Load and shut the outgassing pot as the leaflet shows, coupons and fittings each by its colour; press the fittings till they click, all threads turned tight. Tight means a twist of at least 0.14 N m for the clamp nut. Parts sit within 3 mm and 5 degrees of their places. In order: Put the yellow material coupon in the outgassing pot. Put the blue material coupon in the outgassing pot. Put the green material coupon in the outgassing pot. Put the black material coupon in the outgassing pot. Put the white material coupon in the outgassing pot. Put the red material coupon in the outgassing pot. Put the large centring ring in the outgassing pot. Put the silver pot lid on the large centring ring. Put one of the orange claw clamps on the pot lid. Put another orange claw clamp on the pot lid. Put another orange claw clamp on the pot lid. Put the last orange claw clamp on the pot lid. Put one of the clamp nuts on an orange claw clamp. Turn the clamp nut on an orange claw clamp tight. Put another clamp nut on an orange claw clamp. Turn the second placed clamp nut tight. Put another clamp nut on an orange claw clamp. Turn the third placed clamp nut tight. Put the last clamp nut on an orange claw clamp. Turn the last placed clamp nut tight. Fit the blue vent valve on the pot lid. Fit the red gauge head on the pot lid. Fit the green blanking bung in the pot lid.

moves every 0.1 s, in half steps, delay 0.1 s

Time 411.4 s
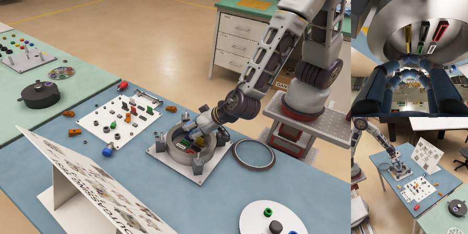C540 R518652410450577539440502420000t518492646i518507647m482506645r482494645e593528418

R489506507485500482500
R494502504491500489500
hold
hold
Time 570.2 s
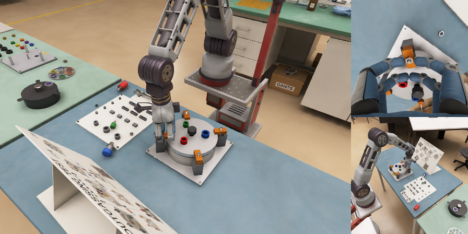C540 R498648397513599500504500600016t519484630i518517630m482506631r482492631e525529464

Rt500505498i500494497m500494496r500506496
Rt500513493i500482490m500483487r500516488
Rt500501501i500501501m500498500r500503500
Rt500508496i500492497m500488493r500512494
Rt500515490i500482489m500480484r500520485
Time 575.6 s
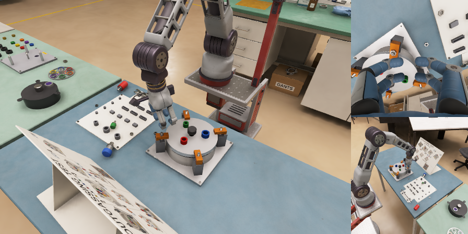C540 R494642410514599508449500586021t518481631i518518631m482518630r482482631e525526470

R480520536503396499500
R478518531503396499500
R479518527503396499500
R479520521504396501500
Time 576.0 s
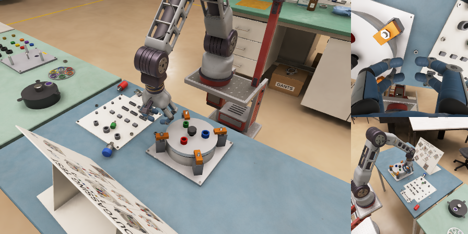C540 R489646417505598517403500525021t518481631i518518631m482518630r482482631e525526470

R477520518504396501500
R479522514502396501500
R479524512502396501500
R482528509501396503500
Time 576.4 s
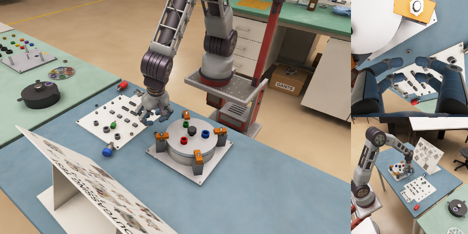C540 R484651421490598517414500449021t518481631i518518631m482518630r482482631e525526470

R483532507501398503500
R486534504501402503500
R491538501501406503500
R496540499499432502500
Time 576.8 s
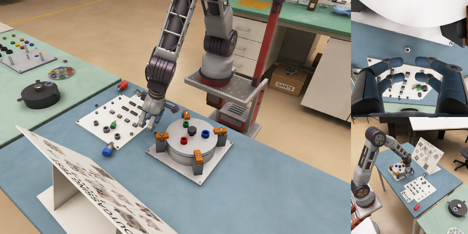C540 R480658422480598506473501404021t518481631i518518631m482518630r482482631e525526470

R498542499499466502500
R500528500500488500500
R501512503
hold
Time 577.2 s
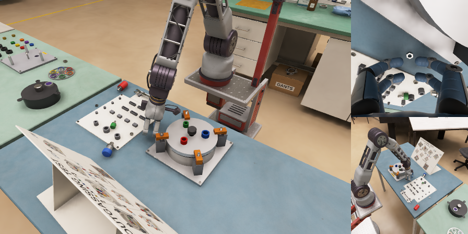C540 R480665421479598501497501400021t518481631i518518631m482518630r482482631e523528468

hold
R499506496499494502500
R500514494499488502500
R501516496
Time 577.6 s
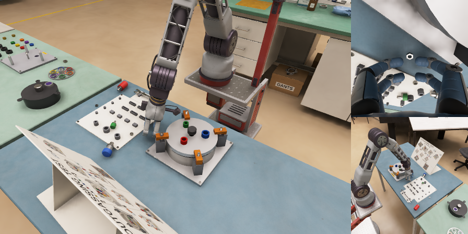C540 R480666421478598500500500400021t518481631i518518631m482518630r482482631e523528468

R501514498
R501510498
R500508500
hold
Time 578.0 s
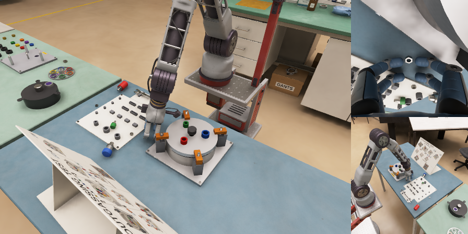C540 R480669421478597500502500400021t518482631i518518630m482518630r482482631e522530466

Rt501503500i500497500m500497500r500503500
Rt501504500i500496500m500495500r500505500
hold
Rt500503501i500496501m500495500r500505500
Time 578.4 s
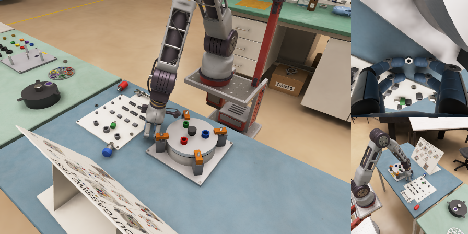C540 R480669421478598500502500400014t519485630i518515630m482515630r482485631e522530466

Ri500496501m500495500r500505500
Rt500502501i500496501r500505500
Rt500497500i500501500m500495500r500505500
Ri500502500m500495500r500505500
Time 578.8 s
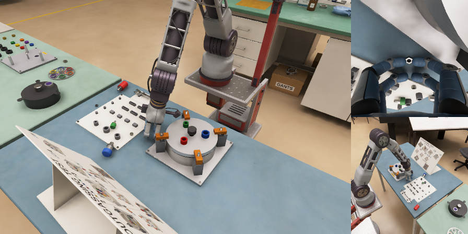C540 R480669421478598500502500400010t519487630i518512630m482510630r482490631e522530466

Rm500495500r500505500
Rt500501501i500500501m500500499r500501500
Rt500503500i500496499m500497498r500503497
Rt500505499i500493498m500495496r500506496
Rm500494497
Rt500504499
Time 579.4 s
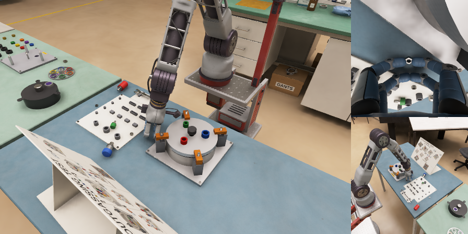C540 R480669421478598500502500400008t519487629i518511630m482506630r482495630e522530466

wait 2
R500482500
R500458500500496500500
R503436497501478498500t500503499i500496498m500496498r500504498
R504428493502456494500t500502499i500497499m500497499r500503499
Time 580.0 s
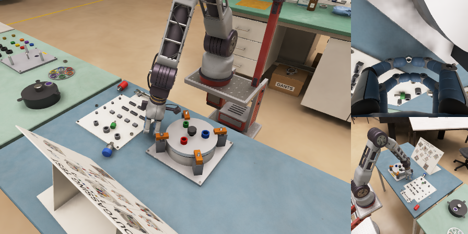C540 R480663421478598499506500400008t519488630i518511630m482506630r482495630e523528468

R511430491502438492500
R520438492502424492500i500496498r500504498
R533446494504414493500t500503499m500495498
R543452497507408492500t500504498i500495497m500494497r500506497
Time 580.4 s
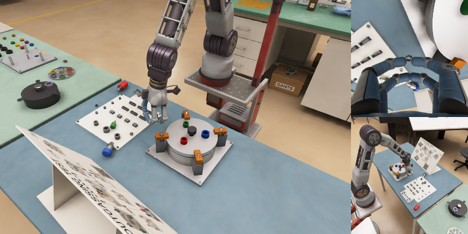C540 R484649419486599492553501415007t519488630i518511630m482507630r482494630e528521478

R553462498507406492500i500494497
R561472500508404494500
R572480506509400497500
R577484508509400497500
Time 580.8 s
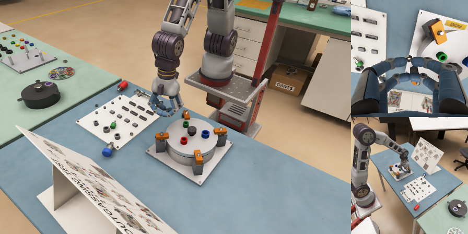C540 R496641419497600492596501470007t519488630i518511630m482506630r482495630e534517484

R582488514511406499500
R583494516510412501500
R565510514506434500500
R537528510504460499500
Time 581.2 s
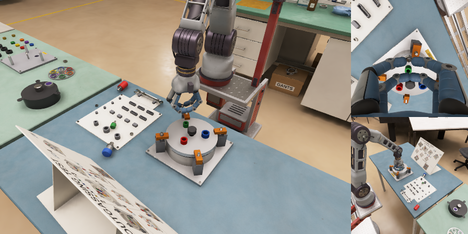C540 R514639422500600498593500537007t519488630i518511630m482506630r482495630e541514488

R516524503503482499500t500503498i500495497m500495497r500505497
Rt500502499i500497499m500497499r500503499
R500502500
R500500500500500500500
